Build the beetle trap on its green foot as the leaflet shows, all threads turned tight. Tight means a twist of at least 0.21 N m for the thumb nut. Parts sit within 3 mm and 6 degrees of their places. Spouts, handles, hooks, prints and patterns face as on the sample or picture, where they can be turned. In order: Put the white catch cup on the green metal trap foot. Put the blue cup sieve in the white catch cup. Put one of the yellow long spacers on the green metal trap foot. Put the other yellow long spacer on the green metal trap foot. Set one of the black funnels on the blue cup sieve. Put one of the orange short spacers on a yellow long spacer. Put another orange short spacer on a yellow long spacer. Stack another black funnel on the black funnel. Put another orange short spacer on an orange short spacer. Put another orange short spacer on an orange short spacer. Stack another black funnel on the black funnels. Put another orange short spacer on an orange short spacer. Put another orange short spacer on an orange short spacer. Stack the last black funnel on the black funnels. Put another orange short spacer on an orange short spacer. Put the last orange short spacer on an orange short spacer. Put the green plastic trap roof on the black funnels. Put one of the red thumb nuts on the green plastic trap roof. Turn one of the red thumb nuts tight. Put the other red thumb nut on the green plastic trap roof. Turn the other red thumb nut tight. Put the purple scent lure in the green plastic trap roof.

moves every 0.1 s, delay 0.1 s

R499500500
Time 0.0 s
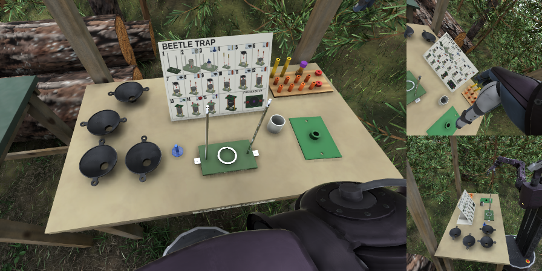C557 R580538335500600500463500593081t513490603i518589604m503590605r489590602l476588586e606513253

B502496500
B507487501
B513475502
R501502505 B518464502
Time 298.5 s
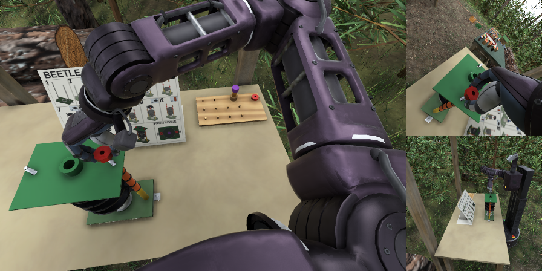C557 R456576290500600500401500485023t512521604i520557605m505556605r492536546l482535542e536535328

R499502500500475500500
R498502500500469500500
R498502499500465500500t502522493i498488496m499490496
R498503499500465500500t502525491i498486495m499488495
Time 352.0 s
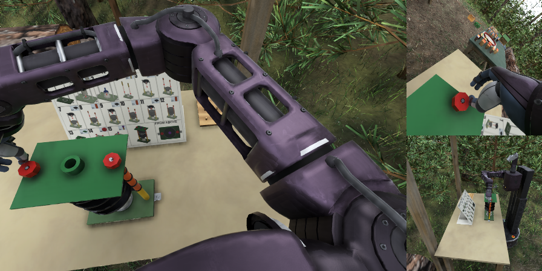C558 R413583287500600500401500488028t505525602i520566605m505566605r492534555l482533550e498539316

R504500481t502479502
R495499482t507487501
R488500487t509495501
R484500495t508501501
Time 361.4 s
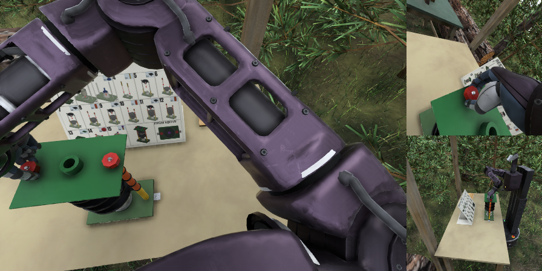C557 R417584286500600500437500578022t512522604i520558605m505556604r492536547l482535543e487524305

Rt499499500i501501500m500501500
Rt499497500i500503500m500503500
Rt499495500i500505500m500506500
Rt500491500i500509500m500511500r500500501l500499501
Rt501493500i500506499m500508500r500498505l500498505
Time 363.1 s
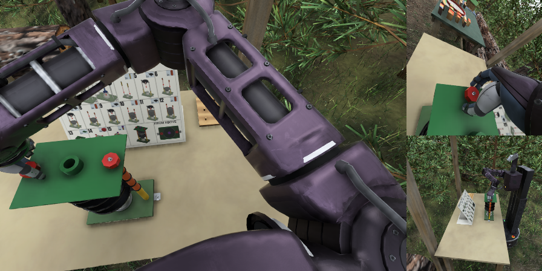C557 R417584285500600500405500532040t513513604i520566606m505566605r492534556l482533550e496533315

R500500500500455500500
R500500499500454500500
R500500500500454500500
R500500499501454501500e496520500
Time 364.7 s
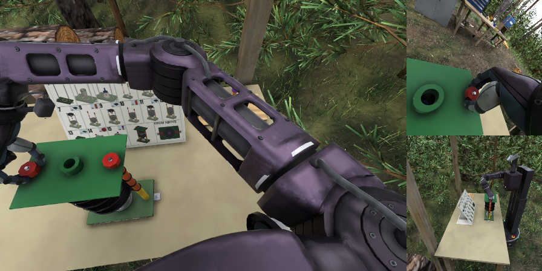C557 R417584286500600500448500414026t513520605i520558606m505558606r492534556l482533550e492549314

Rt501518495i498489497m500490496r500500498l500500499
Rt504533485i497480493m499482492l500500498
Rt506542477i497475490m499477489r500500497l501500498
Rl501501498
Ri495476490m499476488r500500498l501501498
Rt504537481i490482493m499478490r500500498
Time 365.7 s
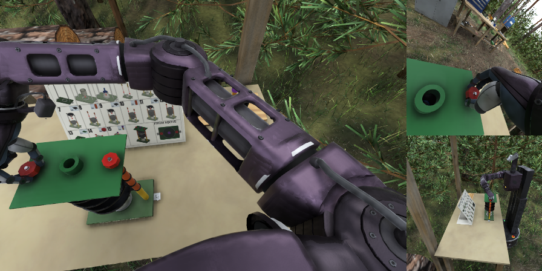C557 R417584286500600500448500414021t513523604i522555606m504558606r492534550l482533545e492549314

R498500500500511500500t503515495i496490497m501489496r500500498l500501499
R499500500500527500500t502515496r500501498l500501499
R499500501500538500500t501520493i497488496m500488495e524471514
R500500501500542501500t502526490i497485495m500486494l500501499e520467511
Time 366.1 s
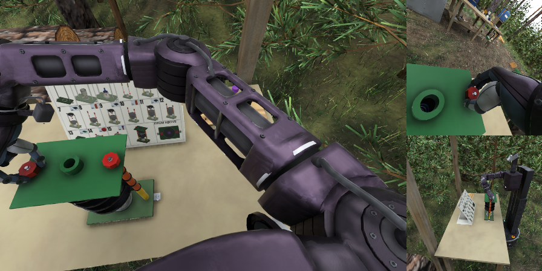C557 R417584285500600500431500428022t514521604i521556606m505557605r492534548l482534543e497545317

R500500501500533501500t502528489i497484495m500485494r499501499
R500499501500518501500t502531487i496482494m499483493
R500499501500506500500t503532486i496482493m499482492
Rr500501499
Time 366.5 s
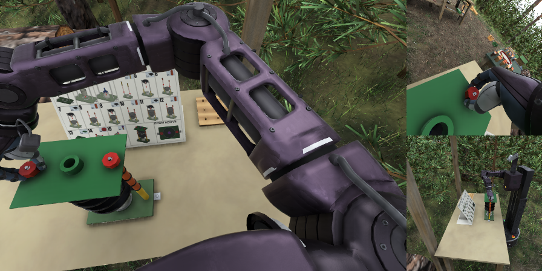C557 R417584285500600500409500458021t513522604i521555606m505557606r491535547l482535543e500539319

Rt503529488i496483494m500483493
R499500501500504500500t502528489i496484494m500484493
R500500501500518500500t502527490i496485495
R500500502500533500500t502526490i497485495m501485494e501480497
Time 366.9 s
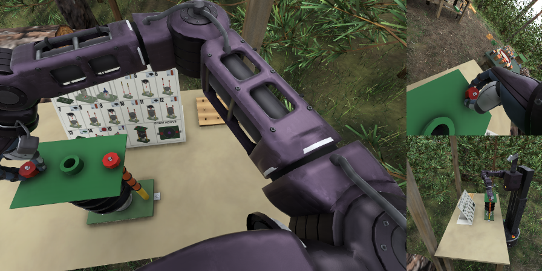C557 R417584285500600500408500462021t513522604i521555606m504557605r491536547l482535542e501537319

R500500502500541500500i497486495m501486494e497492497
R500500502500540500500t502525491e492503496
R500500502500527500500t502524491i497486495
hold
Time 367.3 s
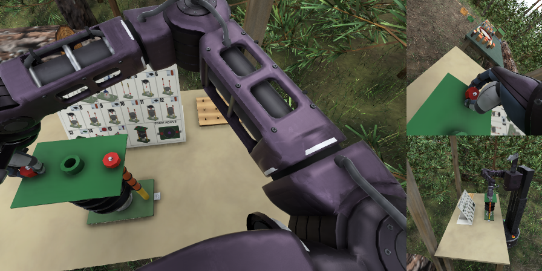C557 R417584285500600499401500511022t512522604i520555606m505558606r491536547l482535542e499535318

hold
Rt504525491
Rt504526490m499485494
R501500502501509500500
R501500502501523500500
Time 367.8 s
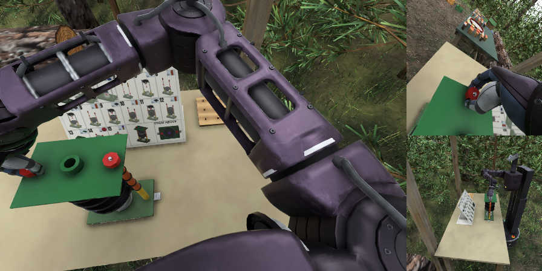C557 R417584285500600499401500516022t512522604i521555605m505558606r491536547l482535542e498535317

R501500503500533500500
R501500503500537500500t508526490m500483493e481485483
R501500504500530500500e484481483
R502500505t514526490i497489496
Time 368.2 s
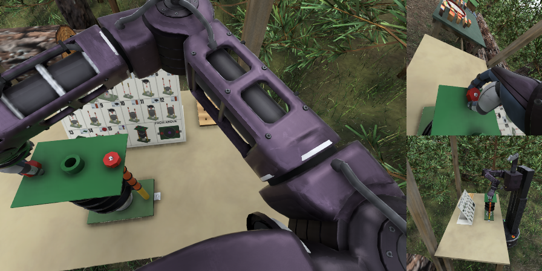C557 R417584285499600500416500554020t504523603i521552605m507560606r491536547l482535542e492530312

R503500506500506499500t517526491
R503500506500503499500t518526491i497491497m497483494
Rt519525491
Rt520524491i497492497m497484494
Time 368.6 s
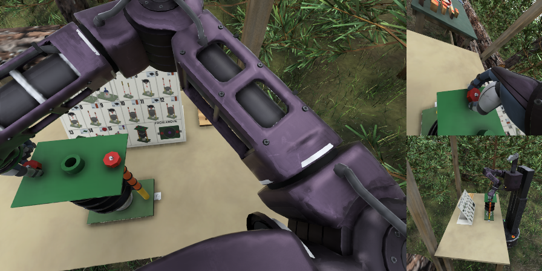C557 R417584285499600500420500560020t504523603i521551605m507560606r491536547l482535542e491529311

R503500506501504500500t519523492i497493497m498485494
R503500504500511499500t518522493i497493498
R502500503500516499500e490490488
R502500504501513499500m498481493
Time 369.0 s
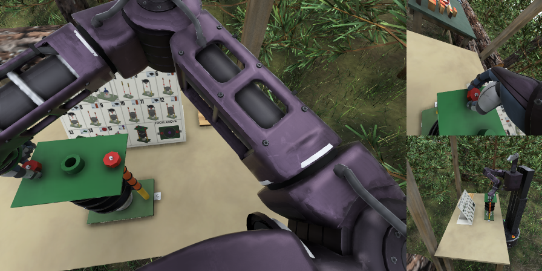C557 R417584284500600499425500566015t519528603i520550605m507560606r491536547l482535542e489528309

Rt494510496i499493497m498485495
Rt491505499i499494498m498486496
Rt491501500i500495498m498488496
Rt491499501i500497499m499489497
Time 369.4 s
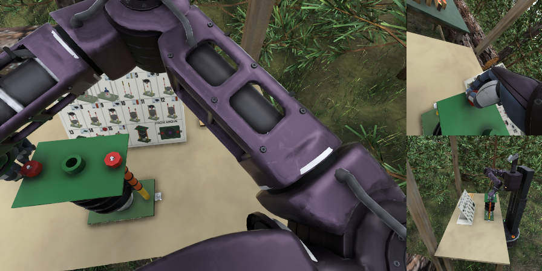C557 R416584285500600500430499571000t523539600i519546604m505557606r491536547l482535542e489526307

R505500502t491495503i500499500m500491498
R500500499t491493503i500501500m500492498
R496496497t491492503i500502500m499494498r500500501l500500501
R494489496t491492502r500500502l500499502e495491491
R495483496t493492502i500502501m499497499r500499503e498484491
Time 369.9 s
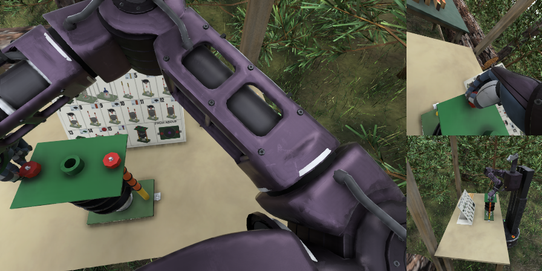C557 R414583284500600500431500572005t519533602i520547604m506553605r491536547l482535543e486525304

R498482496t496496501i500500501m500498500r500499503l501499503e500482492
R499487497t498498501i500504501m500501501r500499503e501488495
R499494499499500500500t499498501i500504501m500502501r500499506l501499505e501493497
Re501497499
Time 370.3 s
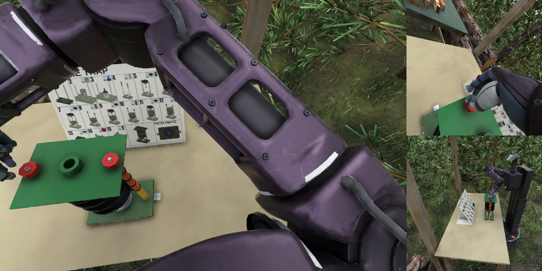C557 R412577283500600500431500572011t513527604i520550605m505551605r492535551l482534546e486520302

R500500500
hold
R502500500t500493500i500507500m500507500
R507499505500502500500t500481500i500519500m500518500
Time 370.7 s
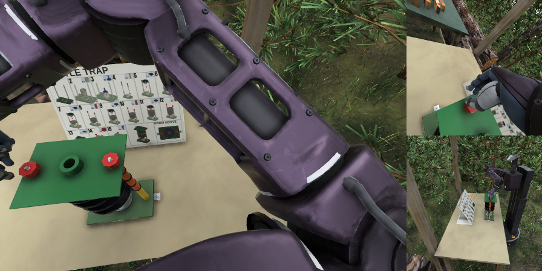C557 R413577283500600500431500572016t513525604i520554606m505554605r492534555l482533550e486520302

R514498513500503500500t500481500i500519500m500519500
R527497525500506500500
R538495535500508500500
R547494543500510500500e544490526
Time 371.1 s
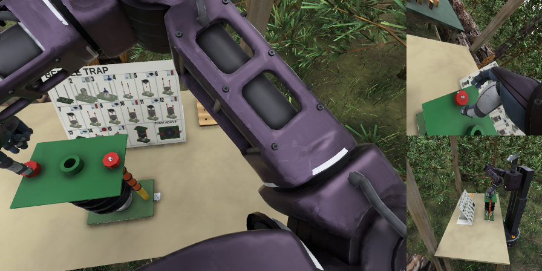C557 R422576292500600500436500577053t512507605i520572606m505572605r492534555l482533550e495518309

R550494546501511500500e549477518
R551494548501511499500e551464506
R551493547500511499500e551466501
R551492546500512499500e552480505
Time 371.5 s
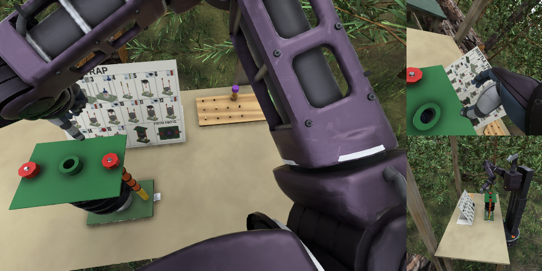C557 R442574311500600500448500586054t512506604i520573606m505573605r492534555l482533550e515507313

R551493547500512500500e553494509
R550494548500511500500e553501510
R551495548500511499500e552505507
R550500547500511499500e548509506
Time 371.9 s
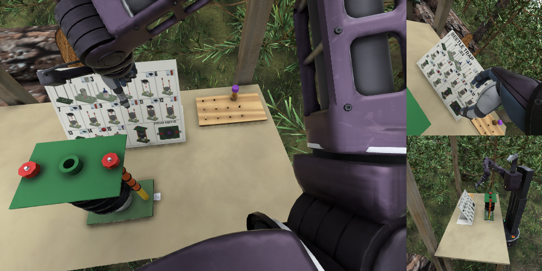C557 R463571330499600500463500593054t512506604i520573606m505573605r492534555l482533550e537507317

R549508546501512499500e544513505
R548518545501512499500e539518505
R546526543501512499500e535526507
R544533542500512500500
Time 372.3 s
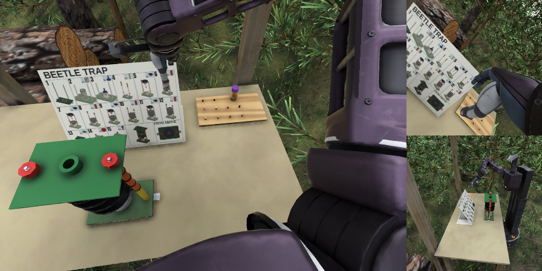C557 R482577349500600500478500598054t512506604i520573606m505573605r492534555l482533550e553514319

R542537540500511500500
R542539539501511500500
R541539538501511499500
R541539539501512500500e518533503
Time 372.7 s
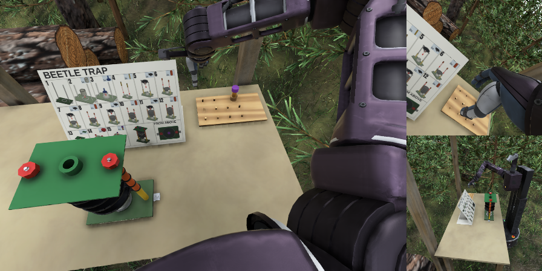C557 R500593365500600500493500600054t512506604i520573606m505573605r492534555l482533550e562526321

R541539540501512500500e516538503
R542539540501511500500e513536502
R542538539501511500500
R542538539501511500500
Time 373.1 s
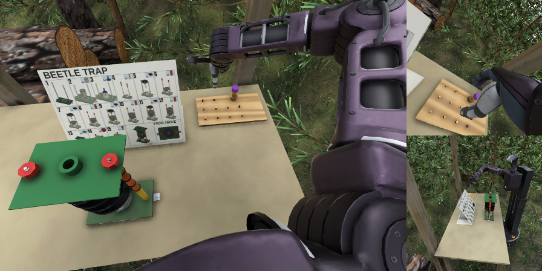C557 R517609381500600500509500600054t512506604i520573606m505573605r492534555l482533550e567540322

R540538538501511500500
R538536537501511500500
R534531533501510500500
R524522524501507500500
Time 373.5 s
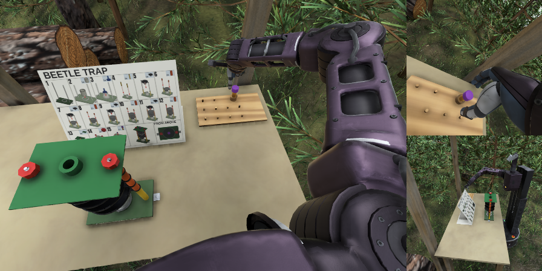C557 R533624396500600500524500597054t512506604i520573606m505573605r492534555l482533550e564550324

R514513515501504500500
R505505507
hold
R498499499
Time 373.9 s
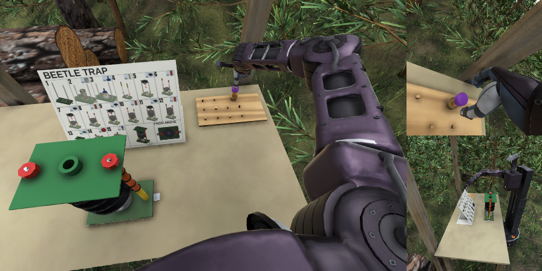C557 R537628400500600500527500596054t512506604i520573606m505573605r492534555l482533550e562554324

hold
hold
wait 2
R498498499e498497501
hold
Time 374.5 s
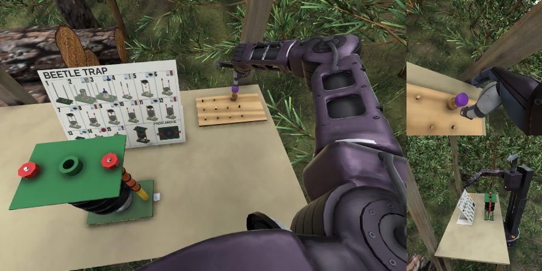C557 R537628400500600500527500596054t512506604i520573606m505573605r492534555l482533550e561553325

hold
hold
R500500498t500502500m500499500
R500504498t500506500i500497500m500495500
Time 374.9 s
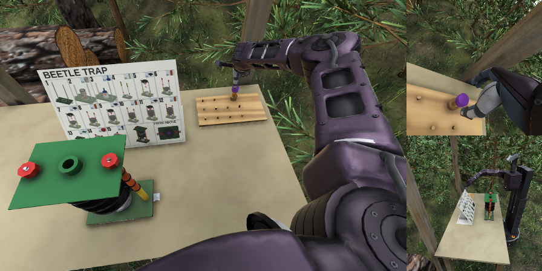C557 R536627400500600500527499596054t512506604i520573606m505573605r492534555l482533550e561553325

R500510498
R500517499499500500500t500505500i500497500m500495500
R500521499t500504500i500496500m500495500
R499519499t500504500i500496500m500495500
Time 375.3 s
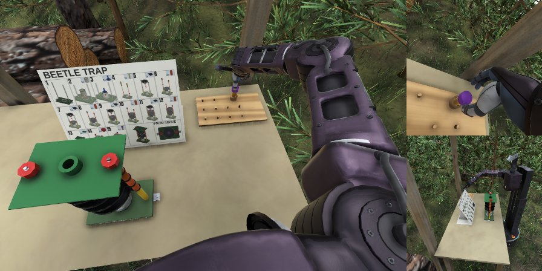C557 R537634400500600499527501596043t513512605i520569606m505567605r492534555l482533550e559557325

R499514498t500504500i500496500m500495500
R500507498t500504500i500495500m500495500
Rt500504500i500495500m500495500
Rt500504500i500494500m500495500
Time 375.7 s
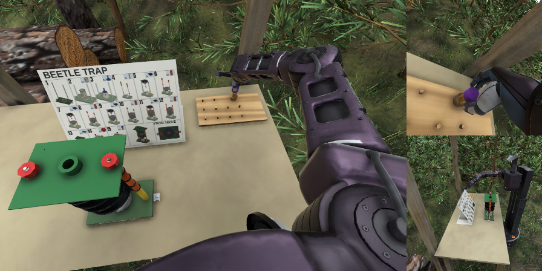C557 R537638400500600499527501596033t513517605i520563606m505561605r492534555l482533550e558560325

R499499499t500504500i500494500m500495500
Rt500504500i500494500m500495500
Rt500501500i500494500m500497500
Rt500499500m500500499
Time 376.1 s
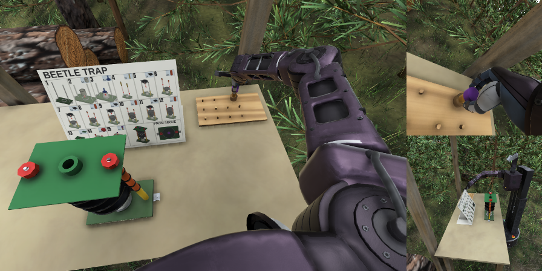C557 R537638400500600499527500596026t513519605i520557606m505557606r492534555l482533550e558560325

R500498499t500509498i500496499m500496498r500500499
R500492499t502519495i499493498m500492497r500500497l500500498
R499483498t502526492i499490496m500489496
R497470495t503523492e511478499
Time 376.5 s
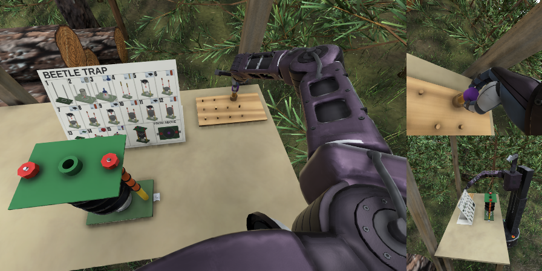C558 R537635399500600499527501596023t513520604i520556606m505556605r492534553l482533548e559558325

R492459491500497500500t502523493i498488496m500488496r500500498l501500498
R481458478500492500500r500500498
R470464464500488500500r500500498l501500498
R462467455500485500500
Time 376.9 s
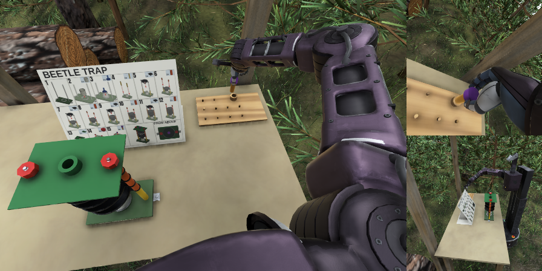C557 R530620392500600500518500598023t513521604i520556605m506556605r492534551l483533546e567547323

R459468454500484500500m499488495r500500498l500500498e513477493
R459469453499483500500
R458469453499483500500
R459469453499483500500r500501498l500501499
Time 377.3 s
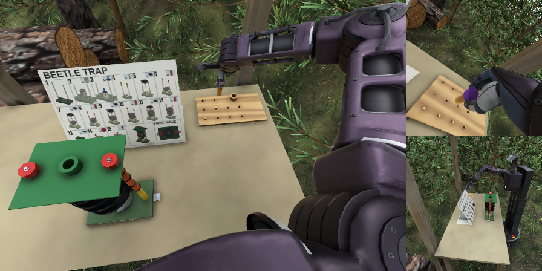C557 R514608374500600500496500600022t513521604i520556605m505555605r492534549l482533544e571539320

R459469453499483500500
R458469453499483500500e493481500
R458469453500483500500e487478501
R458468453500483500500e484479502
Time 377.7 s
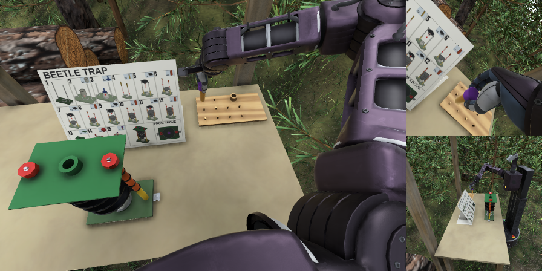C557 R498595356500600500473500596022t513521604i520556605m505555605r492535548l482534544e568531320

R458469453499483500500e481479502
R458469452499483500500e476477502
R458469453499484500500e473476501
R459468453500484500500e471476500
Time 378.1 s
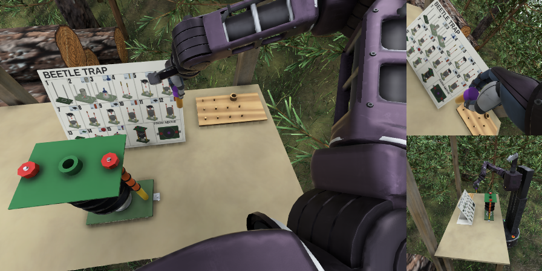C557 R482583338500600500452500588022t513521604i520556605m505555605r492535548l482534544e559522321

R459468453500483500500e469475498
R459469453499483500500e467475496
R459469454499483500500e466476494
R459469453499483500500e464477491
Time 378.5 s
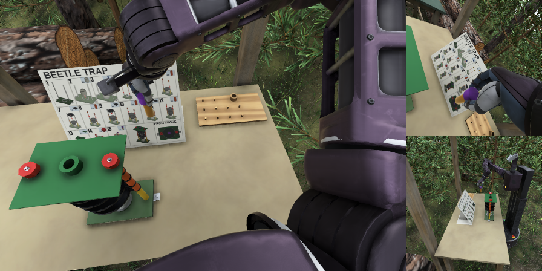C557 R465570319501600500433500574022t513521604i520556605m505555605r492535548l482534544e545513320

R459471453500483500500e464479490
R458476452500483501500e460484489
R456483451500482501500e457488489
R458495453499482500500e456495491
